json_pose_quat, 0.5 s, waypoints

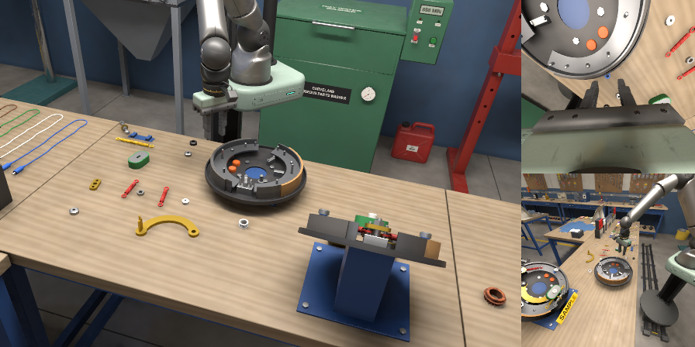R 365 -345 919, 1 -1 -100, 3 -100 1, 35. Base. Camera 1275 -892 1507, -65 51 -56, 58 81 7
{"arm": {"position": [0.365, -0.345, 0.919], "rotation": [0.003, 1.000, 0.017, 0.003], "gripper": 0.035}, "base": [0.000, 0.000, 0.000]}

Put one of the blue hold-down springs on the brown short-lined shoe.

{"arm": {"position": [0.347, -0.342, 0.877], "rotation": [-0.002, 0.979, 0.204, 0.003]}}
